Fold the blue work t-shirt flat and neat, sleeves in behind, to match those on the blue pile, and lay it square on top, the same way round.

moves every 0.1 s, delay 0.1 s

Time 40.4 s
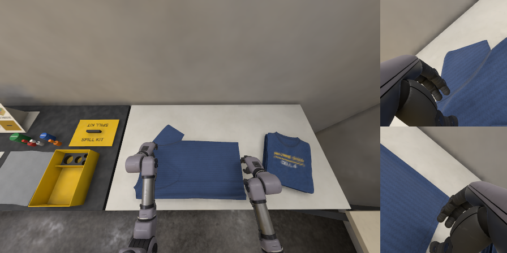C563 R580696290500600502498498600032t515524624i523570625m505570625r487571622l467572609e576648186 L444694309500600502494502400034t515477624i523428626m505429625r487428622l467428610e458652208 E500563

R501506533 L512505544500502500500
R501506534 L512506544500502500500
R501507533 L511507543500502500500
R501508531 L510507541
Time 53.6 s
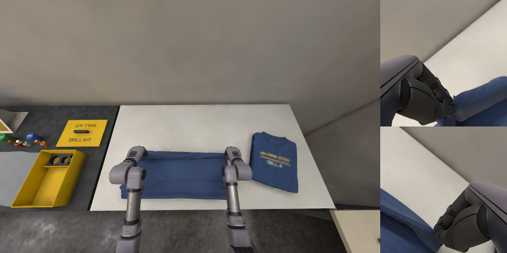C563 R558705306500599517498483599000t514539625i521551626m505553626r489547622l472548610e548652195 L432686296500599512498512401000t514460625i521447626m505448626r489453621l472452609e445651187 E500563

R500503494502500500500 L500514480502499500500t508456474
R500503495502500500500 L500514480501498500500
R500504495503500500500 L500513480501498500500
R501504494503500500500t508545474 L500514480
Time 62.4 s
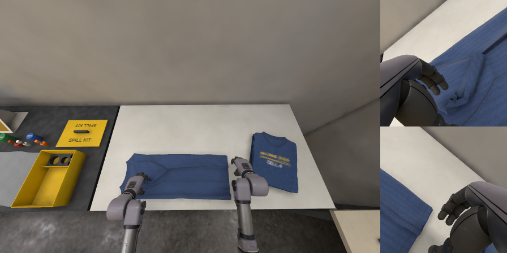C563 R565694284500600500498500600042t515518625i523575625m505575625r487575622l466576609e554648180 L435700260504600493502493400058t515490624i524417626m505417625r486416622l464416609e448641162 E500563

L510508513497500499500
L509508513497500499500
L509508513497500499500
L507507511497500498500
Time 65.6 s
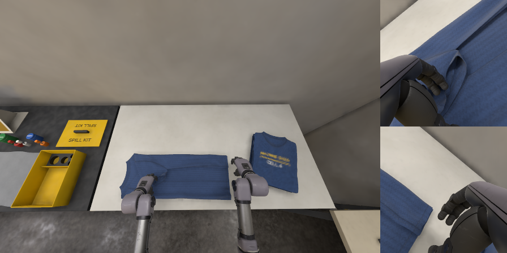C563 R565694284500600499498501600042t515518625i523575625m505575625r487575622l466576609e554648180 L444713258506599486496486401058t515490624i524417626m505417625r486416622l464416609e457642165 E500563

L502501491500503500500
L501500491500503500500
L502500491500503500500
L501500491500503500500
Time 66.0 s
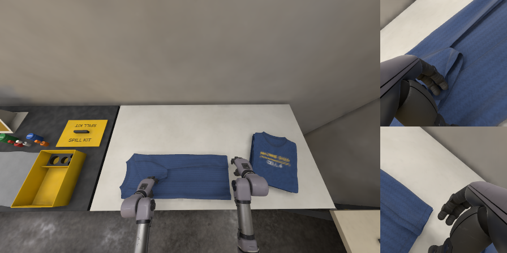C563 R565694284500600499498501600042t515518625i523575625m505575625r487575622l466576609e554648180 L445713253505599486492486401058t515490624i524417626m505417625r486416622l464416609e457639161 E500563

L501500491500502501500
L501500491500502501500
L501501492
L500500493
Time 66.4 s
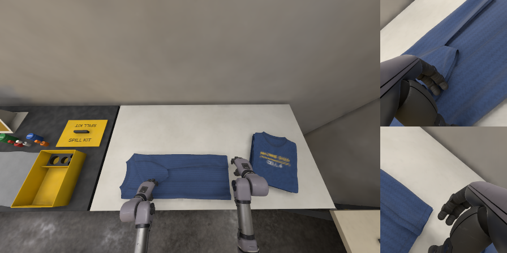C563 R565694284500600499498501600042t515518625i523575625m505575625r487575622l466576609e554648180 L445713250503599486488486402058t515490624i524417626m505417625r486416622l464416609e458637158 E500563

L499499492
L499497491
L499495492
L499493494
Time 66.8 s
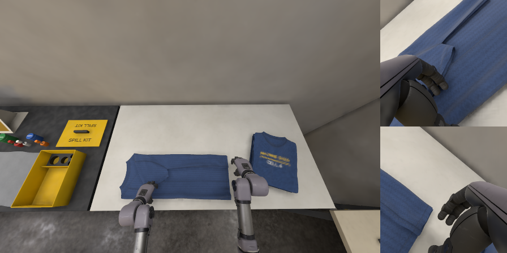C563 R565694284500600499498501600042t515518625i523575625m505575625r487575622l466576609e554648180 L445712246503599486488487402058t515490624i524417626m505417625r486416622l464416609e458635155 E500563

L498492496
L496490498
L494488499501500500500
L493486500503500501500
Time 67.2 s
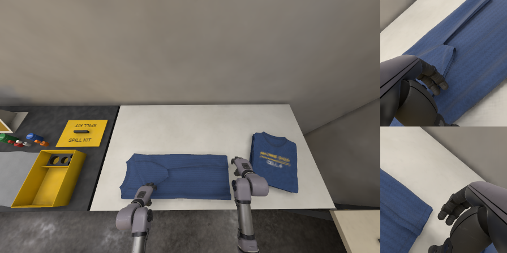C563 R565694284500600499498501600042t515518625i523575625m505575625r487575622l466576609e554648180 L444708245503599486488487402058t515490624i524417626m505417625r486416622l464416609e456634153 E500563

L492485500504500502500
L492484501504500502500
L491484501504500502500
L492487501504500502500
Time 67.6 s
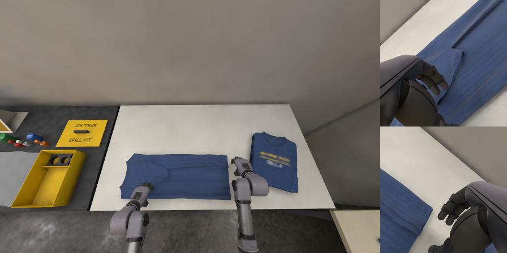C563 R565694284500600499498501600042t515518625i523575625m505575625r487575622l466576609e554648180 L441702245501600492489492401058t515490624i524417626m505417625r486416622l464416609e454631150 E500563

L494491500
L498495500
hold
hold
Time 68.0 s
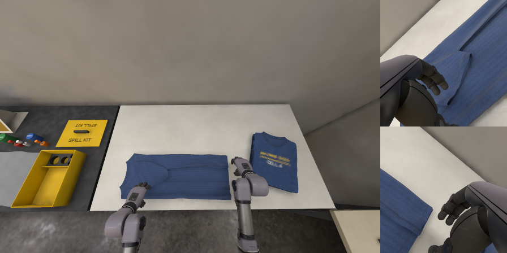C563 R565694284500600499498501600042t515518625i523575625m505575625r487575622l466576609e554648180 L439698245499600494489494401058t515490624i524417626m505417625r486416622l464416609e452630148 E500563

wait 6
B500501498
B500504494
B499508487
L499500500 B498513480
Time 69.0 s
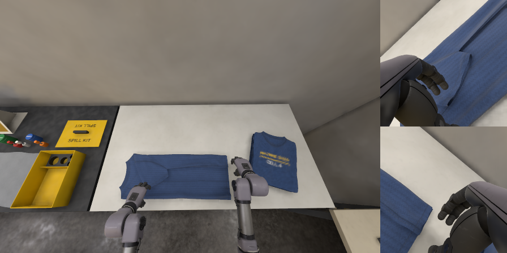C563 R565694284500600500498500600042t515518625i523575625m505575625r487575622l466576609e553648180 L439698245500600494489494401058t515490624i524417626m505417625r486416622l464416609e452630148 E500563

B498518473
B498522466
B498526460
B497530452
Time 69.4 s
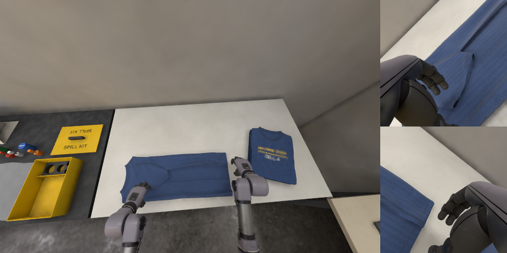C563 R565694284500600500498500600042t515518625i523575625m505575625r487575622l466576609e552649179 L439698246499600494489494401058t515490624i524417626m505417625r486416622l464416609e450630149 E500563

B497533448
B497537442
B497540437
L499500501501500500500 B497544432
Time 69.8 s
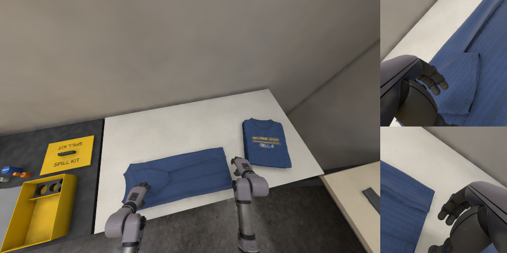C563 R565694284500600500498500600042t515518625i523575625m505575625r487575622l466576609e551648179 L439698245499600494489494401058t515490624i524417626m505417625r486416622l464416609e449630149 E500563

B497546428
B497549423
B497551420
B497553418
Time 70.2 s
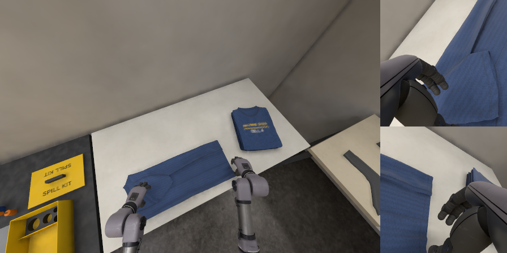C563 R565694284499600500498500600042t515518625i523575625m505575625r487575622l466576609e551648178 L439698246499600495489495401058t515490624i524417626m505417625r486416622l464416609e449630149 E500563

B497554416
B497555413
B497556412
B497555414
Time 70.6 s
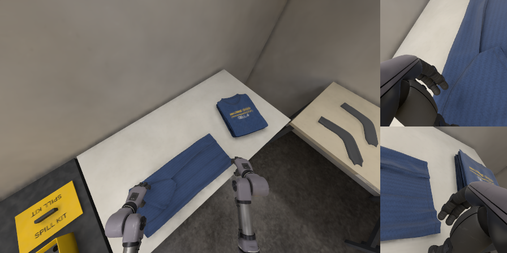C563 R565694284499600500498500600042t515518625i523575625m505575625r487575622l466576609e554648180 L439698246499600495489495401058t515490624i524417626m505417625r486416622l464416609e453630148 E500563

B498556413
B498556412
B497555414
B497553416
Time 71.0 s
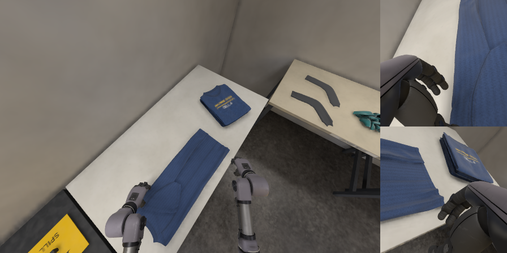C563 R565694283499600500498500600042t515518625i523575625m505575625r487575622l466576609e551648178 L438698246499600495489495401058t515490624i524417626m505417625r486416622l464416609e449630149 E500563

B497552419
B497551421
B497549424
B497545428
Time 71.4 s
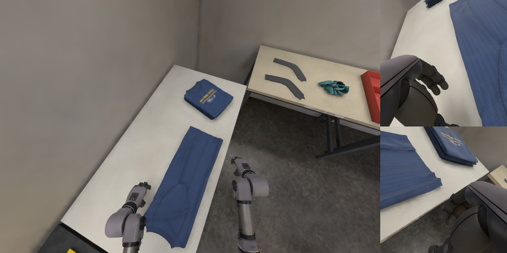C563 R565694284499600500498500600042t515518625i523575625m505575625r487575622l466576609e554648180 L439698246499600495489495401058t515490624i524417626m505417625r486416622l464416609e453630148 E500563

B497542433
B497539439
B497537443
B497533449
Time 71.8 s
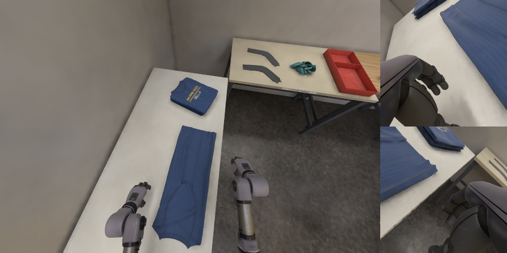C563 R565694284499600500498500600042t515518625i523575625m505575625r487575622l466576609e552648179 L439698246499600495489495401058t515490624i524417626m505417625r486416622l464416609e450630149 E500563

B498528456
B498524461
B498520467
B498516474
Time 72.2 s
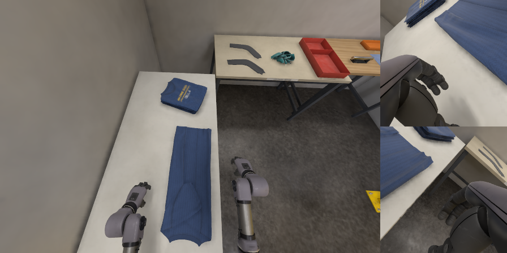C563 R565694284500600500498500600042t515518625i523575625m505575625r487575622l466576609e553648179 L439698246499600495489495401058t515490624i524417626m505417625r486416622l464416609e451630149 E500563

B498512482
L501500500 B499507489
hold
hold
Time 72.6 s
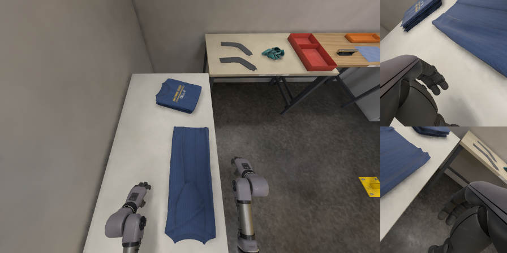C563 R565695283500600500498500600042t515518625i523575625m505575625r487575622l466576609e554648180 L438698245499600495489495401058t515490624i524417626m505417625r486416622l464416609e453630148 E500563

hold
hold
Rt500501500r500499500 Lt500498500l500502500
R500500503t500502500r500498500l500498500 L500500504t500495500i500504500m500504500r500504500l501505500
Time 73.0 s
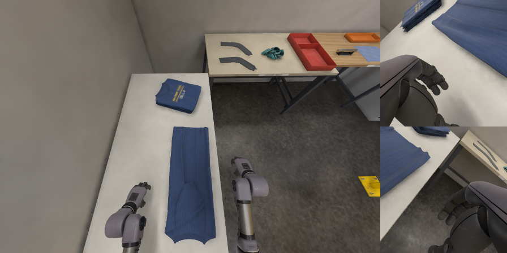C563 R565694284500600499498501600042t515518625i523575625m505575625r487575622l466576609e554648180 L439698246499600495489495401058t515490624i524417626m505417625r486416622l464416609e452630148 E500563

R500500506500499500500t501508499i500497500m500498500 L500499509t500494500i499507500m500507500r501507500l501506500
R500500511500499501500t500502500i500499500m500499500l500499500 L500499515501500499500t500495500i500505500m500505500r500505500l501506500
R500499514500498501500t500504500i500498500m500499500l500499500 L500499518t500496500i500505500m500505500r500505500l501505500
R499500517500498501500t500497500m500499500 L500499523501501498500t500496500i500504500m500505500r500505500
